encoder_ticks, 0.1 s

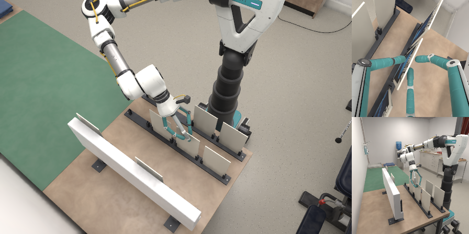R joints 71 50 -89 111 -91 52 -120, 428 5 164, 4 55 -84, 100 -8 0, 23, tips 0 -18 199, 15 9 199, -15 9 199. Torso joints 416. Base. Camera 849 221 1103, -43 -28 -86, -53 85 0
2851,2619,1038,3315,1008,2637,684,23,0,-18,199,15,9,199,-15,9,199,416,0,0,2048

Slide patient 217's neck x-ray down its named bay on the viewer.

2829,2650,1053,3323,1037,2598,641,23,0,-18,199,16,9,199,-15,9,199,416,0,0,2048
